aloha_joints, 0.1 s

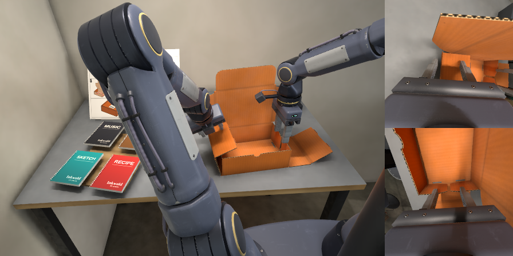R joints -18 32 -1 99 -22 56 -59, 457 -110 84, 1 0 -100, 100 0 1, 54. L joints -9 21 -1 118 -22 13 29, 495 121 104, 50 -28 -82, 0 -94 33, 55. Torso joints 440. Base. Camera -176 226 596, 82 -5 -58, -10 -99 -6
[-0.165, 0.359, -0.015, 2.055, -0.391, 0.224, 0.506, 0.50, -0.319, 0.566, -0.017, 1.732, -0.392, 0.981, -1.027, 0.50, 0.440, 0.000, 0.000, 0.000]

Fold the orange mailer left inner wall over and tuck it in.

[-0.318, 0.399, -0.152, 2.059, -0.467, 0.201, 0.612, 0.50, -0.312, 0.579, -0.019, 1.740, -0.393, 0.964, -1.029, 0.51, 0.439, 0.000, 0.000, 0.000]
